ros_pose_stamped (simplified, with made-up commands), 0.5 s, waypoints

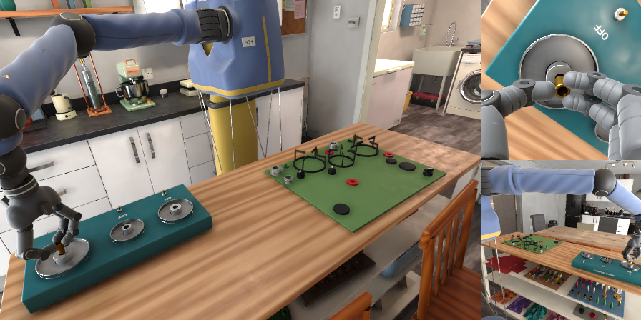R 589 -984 101, -5 4 -100, -64 76 6, 8, tips 0 -17 158, 15 12 160, -15 13 160. Base. Camera 1282 -838 584, -76 46 -47, 55 83 -7
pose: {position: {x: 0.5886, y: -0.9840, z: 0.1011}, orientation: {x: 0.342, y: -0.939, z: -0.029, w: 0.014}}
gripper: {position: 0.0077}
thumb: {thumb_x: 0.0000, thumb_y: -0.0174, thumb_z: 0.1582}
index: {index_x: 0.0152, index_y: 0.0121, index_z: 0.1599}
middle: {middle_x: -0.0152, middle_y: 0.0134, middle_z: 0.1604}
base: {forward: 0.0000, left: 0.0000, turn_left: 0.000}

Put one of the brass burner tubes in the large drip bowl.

pose: {position: {x: 0.5889, y: -0.9846, z: 0.0885}, orientation: {x: 0.342, y: -0.939, z: -0.029, w: 0.014}}
gripper: {position: 0.0000}
thumb: {thumb_x: 0.0000, thumb_y: -0.0104, thumb_z: 0.1542}
index: {index_x: 0.0152, index_y: 0.0054, index_z: 0.1560}
middle: {middle_x: -0.0152, middle_y: 0.0044, middle_z: 0.1545}
